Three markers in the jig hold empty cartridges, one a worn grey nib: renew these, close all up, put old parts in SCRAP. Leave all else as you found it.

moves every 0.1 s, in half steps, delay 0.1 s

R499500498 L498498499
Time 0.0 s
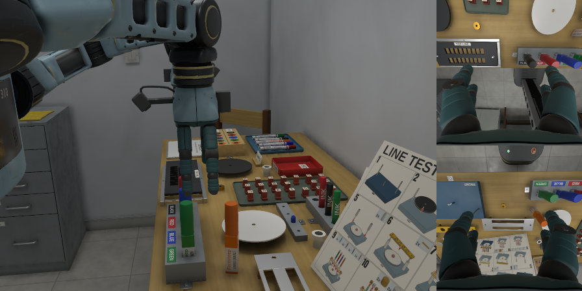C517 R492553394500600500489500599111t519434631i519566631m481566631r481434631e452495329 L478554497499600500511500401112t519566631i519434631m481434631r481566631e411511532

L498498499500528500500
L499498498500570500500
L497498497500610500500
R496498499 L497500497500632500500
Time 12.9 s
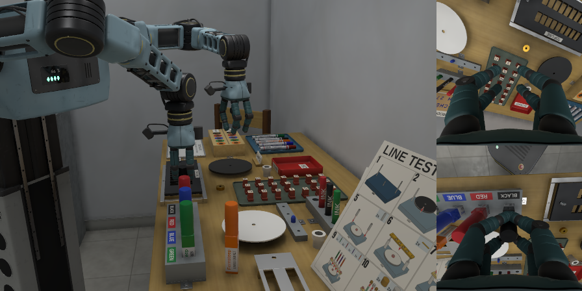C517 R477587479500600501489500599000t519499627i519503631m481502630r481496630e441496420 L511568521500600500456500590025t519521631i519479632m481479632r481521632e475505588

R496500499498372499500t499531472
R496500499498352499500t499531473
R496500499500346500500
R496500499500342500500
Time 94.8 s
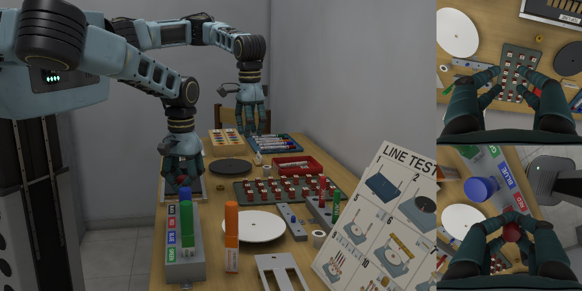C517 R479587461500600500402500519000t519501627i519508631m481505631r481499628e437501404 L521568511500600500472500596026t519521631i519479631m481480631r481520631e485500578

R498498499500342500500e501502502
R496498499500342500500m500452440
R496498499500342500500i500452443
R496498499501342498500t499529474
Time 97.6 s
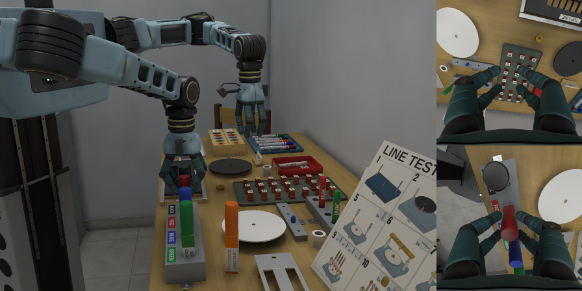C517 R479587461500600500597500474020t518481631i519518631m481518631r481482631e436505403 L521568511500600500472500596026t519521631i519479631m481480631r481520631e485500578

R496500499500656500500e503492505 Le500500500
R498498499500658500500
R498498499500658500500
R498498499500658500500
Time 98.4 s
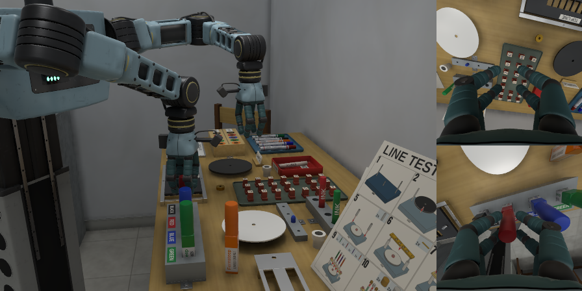C517 R479587461500600500465500406020t518482631i519518631m481518631r481482631e436503403 L521568511500600500472500596026t519521631i519479631m481480631r481520631e485500578

R498498501500658500500
R498500501500658500500e502488507
R498498499500658500500
R498498499500658500500
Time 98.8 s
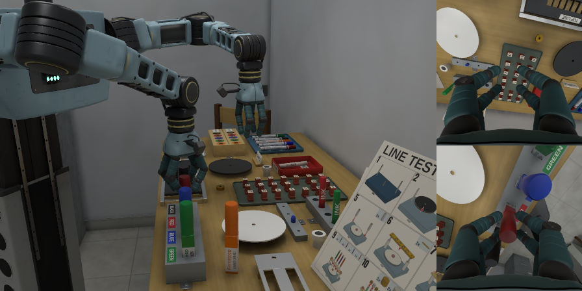C517 R479587461500600500407500463020t518482631i519518631m481518631r481482631e437502404 L521568511500600500472500596026t519521631i519479631m481480631r481520631e485500578

R496498499500658500500
R496500499500658500500
R496500499500658500500
R498500499500658500500
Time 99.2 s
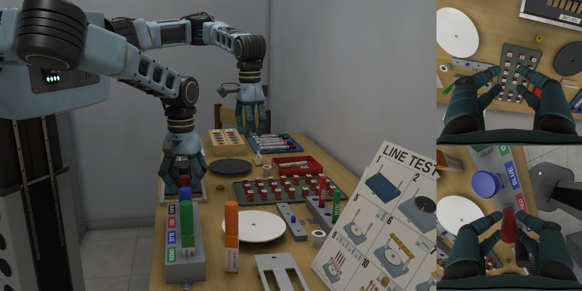C517 R479587461500600500410500545020t518482631i519518631m481518631r481482631e437500405 L521568511500600500472500596026t519521631i519479631m481480631r481520631e485500578

R498498499502656501500t500505500i500495500m500495500r500505500
R498498499502656501500
R496498499502650501500t500505500i500495500m500495500r500505500e503488509
R496500499500612500500t500506500i500495500m500494500r500505500
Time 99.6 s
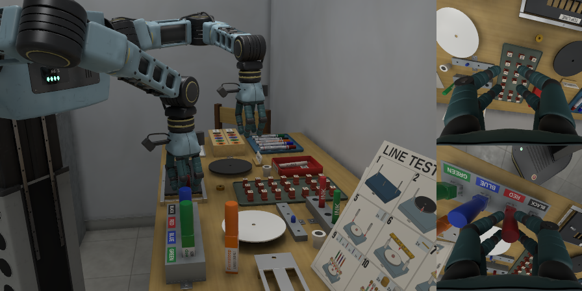C517 R479587461500600500472500596011t518486631i519514631m481514631r481486631e437499405 L521568511500600500472500596026t519521631i519479631m481480631r481520631e485500578

R496498499500566500500t500505500i500495500m500495500r500505500
Rt500506500i500495500m500495500r500505500
Rt500506500i500495500m500494500r500505500
Ri500495500m500494500r500505500
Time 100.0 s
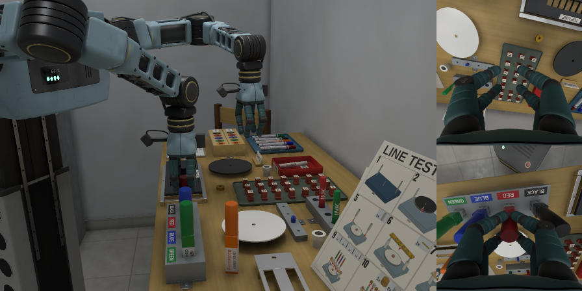C517 R479587461500600500500500600000t518492632i519509631m481509632r481491631e437498406 L521568511500600500472500596026t519521631i519479631m481480631r481520631e485500578

R498500499t500508496i500489495m500488495r500511495
Rt500522485i500467476m500466475r500533476
R498500499t500534471i500454452m500454451r500545452
Rt500537466i500452442m500452442r500547443
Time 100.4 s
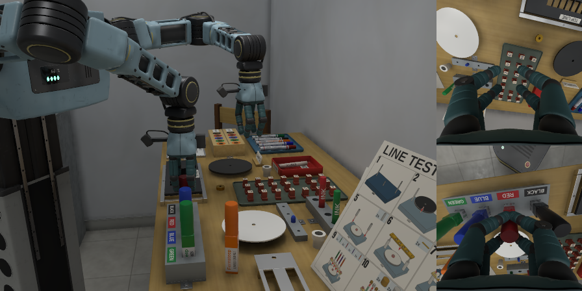C517 R479587461500600500500500600000t519497629i519504630m481504630r481497629e437498406 L521568511500600500472500596026t519521631i519479631m481480631r481520631e485500578

R496498499500484500500t500535469i500454445m500454444r500545446
R496498499500440500500t499533471r500544448
R496498499500396500500
R498498499500364500500i500453443
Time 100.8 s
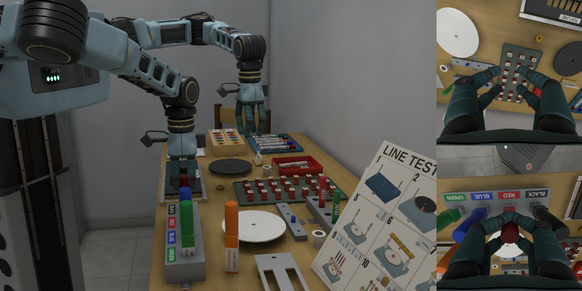C517 R479587461500600500478500597000t519499627i519505630m481504630r481499628e437498406 L521568511500600500472500596026t519521631i519479631m481480631r481520631e485500578

R498498499500350500500
R498500499501346498500
R496500499499344498500m500453442
R496500499499342498500
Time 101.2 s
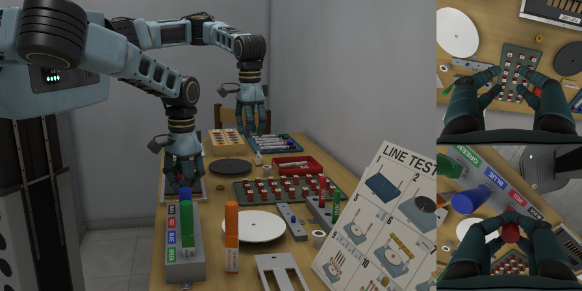C517 R479587461500600501415500552000t519499627i519506631m481505631r481499628e437501405 L521568511500600500472500596026t519521631i519479631m481480631r481520631e485500578

R496498499499342498500
R498498499500342500500i500452442
R498498499500342500500
R498500499500342500500
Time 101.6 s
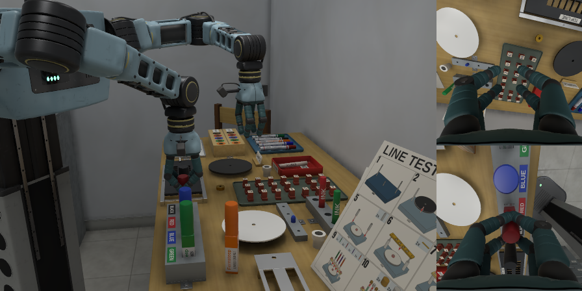C517 R479587461500600500404500471000t519499627i519507631m481506631r481499628e437502404 L521568511500600500472500596026t519521631i519479631m481480631r481520631e485500578

R496500499501342498500
R496498499501342498500r500541451e500500500
R496498499501342498500
R498498499499342498500
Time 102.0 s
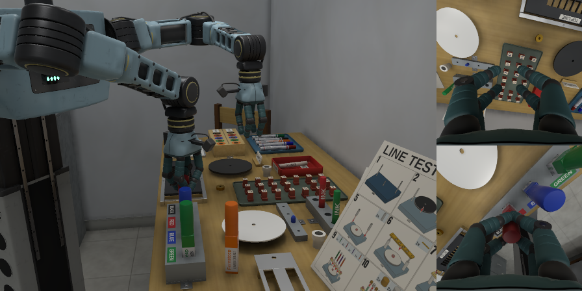C517 R479587461500600500457500410000t519499627i519507631m481506631r481501627e437503404 L521568511500600500472500596026t519521631i519479631m481480631r481520631e485500578

R498498499499342498500
R498498499500342500500m500452440
R496498499500342500500
R496500499500342500500
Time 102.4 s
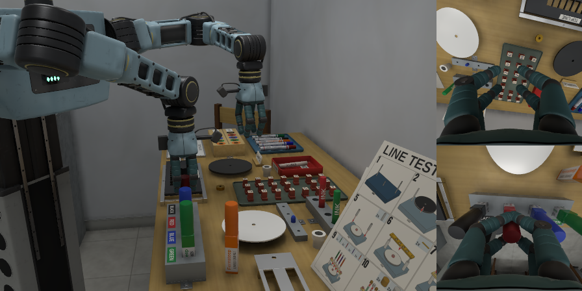C517 R479587461500600500538500408000t519499627i519507631m481506632r481501627e436504403 L521568511500600500472500596026t519521631i519479631m481480631r481520631e485500578

R496500499500342500500
R496500499500342500500
R498498499500342500500
R498498499500342500500
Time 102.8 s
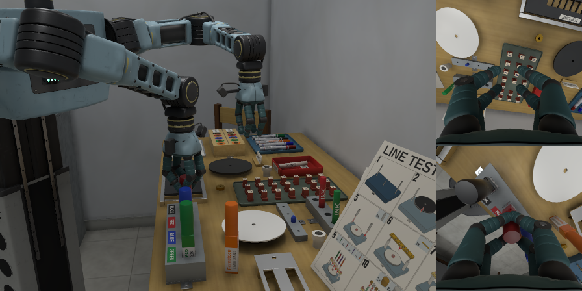C517 R479587461500600500594500466000t519499627i519507631m481507632r481501627e436505403 L521568511500600500472500596026t519521631i519479631m481480631r481520631e485500578

R498498499500360500500t500531474i500452445m500452443r500539455
R496500499500402500500t500518488i500464470m500463468r500527478
R496500499t500495501i500493494m500492493r500499499
Rt499482505i500511500m500510499r500482505
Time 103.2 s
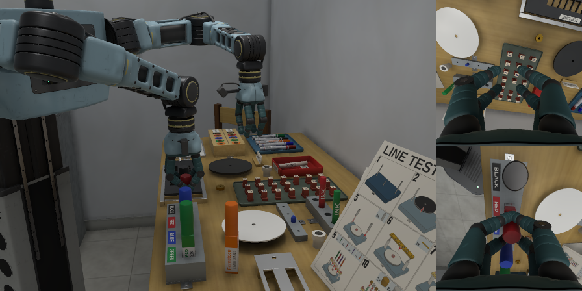C517 R479587461500600500596500526000t520500627i519507631m481508632r481500627e436506403 L521568511500600500472500596026t519521631i519479631m481480631r481520631e485500578

Rt499482504i500511500m500510499r500482504
Rt499484503i500515502r500484504
Ri500510501r500490502
Rt500498501i500503501r500496501
